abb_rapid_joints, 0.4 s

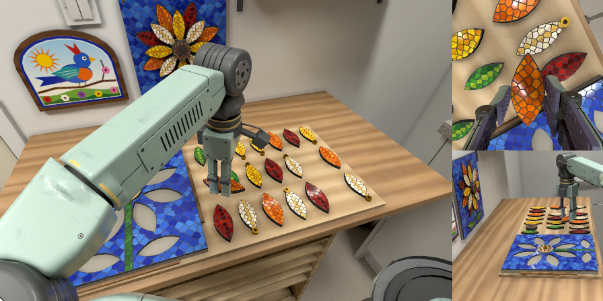R joints -76 104 68 122 66 100 73, 588 73 97, 0 -1 -100, -83 56 0, 40. Torso joints 578. Base. Camera 243 180 485, 72 -24 -65, -31 -95 1
MoveAbsJ [-76.0,104.1,68.4,122.3,66.0,99.6,72.8], vmax, fine, tool0;
g_MoveTo 40.5;
Set_torso [578.2];
Set_base [0.0,0.0,0.0];

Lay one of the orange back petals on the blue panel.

MoveAbsJ [-83.1,103.5,71.1,114.5,69.8,101.0,71.2], vmax, fine, tool0;
g_MoveTo 33.9;
Set_base [-0.1,0.0,0.0];
